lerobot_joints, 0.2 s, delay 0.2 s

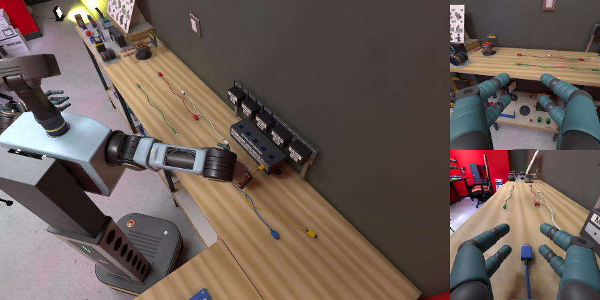R joints 17 102 -79 97 35 64 115, 352 -403 905, 66 72 -21, 73 -68 0, 42, tips 19 -29 131, 19 29 131, -19 29 131, -19 -30 131. L joints 46 119 -88 126 44 36 120, 403 366 1015, 83 -52 -21, -53 -85 0, 43, tips 19 30 131, 19 -30 131, -19 -30 131, -19 29 131. Torso joints 702. Base. Camera -351 -633 1852, 60 15 -79, 24 -97 0
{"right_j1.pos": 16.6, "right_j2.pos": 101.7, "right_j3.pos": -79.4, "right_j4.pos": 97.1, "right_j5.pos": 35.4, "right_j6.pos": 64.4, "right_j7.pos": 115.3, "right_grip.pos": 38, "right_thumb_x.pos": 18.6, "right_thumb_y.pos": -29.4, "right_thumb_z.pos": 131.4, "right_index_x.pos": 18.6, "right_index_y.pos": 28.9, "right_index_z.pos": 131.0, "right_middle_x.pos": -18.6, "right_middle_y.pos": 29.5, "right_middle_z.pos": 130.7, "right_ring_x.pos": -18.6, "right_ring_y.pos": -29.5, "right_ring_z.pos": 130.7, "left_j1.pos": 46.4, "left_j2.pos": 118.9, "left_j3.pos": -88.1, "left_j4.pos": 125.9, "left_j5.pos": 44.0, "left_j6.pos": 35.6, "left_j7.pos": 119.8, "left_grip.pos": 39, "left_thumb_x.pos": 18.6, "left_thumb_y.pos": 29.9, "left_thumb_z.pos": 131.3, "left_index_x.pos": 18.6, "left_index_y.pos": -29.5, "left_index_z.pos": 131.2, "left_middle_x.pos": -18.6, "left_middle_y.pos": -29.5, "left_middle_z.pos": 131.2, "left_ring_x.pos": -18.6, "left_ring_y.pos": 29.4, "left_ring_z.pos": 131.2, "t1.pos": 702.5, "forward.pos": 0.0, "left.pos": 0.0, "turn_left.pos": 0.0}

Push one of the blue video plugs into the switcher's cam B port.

{"right_j1.pos": 16.1, "right_j2.pos": 95.7, "right_j3.pos": -79.2, "right_j4.pos": 92.4, "right_j5.pos": 34.8, "right_j6.pos": 63.5, "right_j7.pos": 114.4, "right_grip.pos": 23, "right_thumb_x.pos": 18.6, "right_thumb_y.pos": -25.0, "right_thumb_z.pos": 131.4, "right_index_x.pos": 18.6, "right_index_y.pos": 24.7, "right_index_z.pos": 131.6, "right_middle_x.pos": -18.6, "right_middle_y.pos": 24.7, "right_middle_z.pos": 131.3, "right_ring_x.pos": -18.6, "right_ring_y.pos": -24.7, "right_ring_z.pos": 131.2, "left_j1.pos": 46.4, "left_j2.pos": 118.9, "left_j3.pos": -88.1, "left_j4.pos": 125.9, "left_j5.pos": 44.0, "left_j6.pos": 35.6, "left_j7.pos": 119.8, "left_grip.pos": 39, "left_thumb_x.pos": 18.6, "left_thumb_y.pos": 29.6, "left_thumb_z.pos": 131.4, "left_index_x.pos": 18.6, "left_index_y.pos": -29.9, "left_index_z.pos": 131.2, "left_middle_x.pos": -18.6, "left_middle_y.pos": -29.9, "left_middle_z.pos": 131.2, "left_ring_x.pos": -18.6, "left_ring_y.pos": 29.8, "left_ring_z.pos": 131.2, "t1.pos": 702.5, "forward.pos": 0.1, "left.pos": -0.1, "turn_left.pos": 0.0}
